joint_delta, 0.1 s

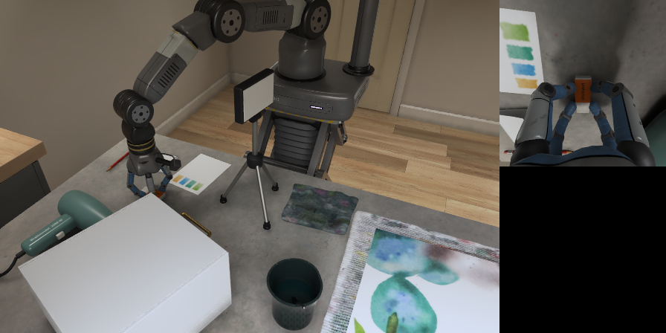R joints 24 74 54 0 53 21, 483 -206 14, -1 0 -100, 71 -71 -1, 30, tips 0 -22 123, 22 0 123, 0 22 123, -22 0 123. Torso joints 249. Camera 1030 334 625, -72 -36 -59, -44 90 -1

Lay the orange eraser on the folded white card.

R500500500500500500484t500510496i487500495m500487494r512500495
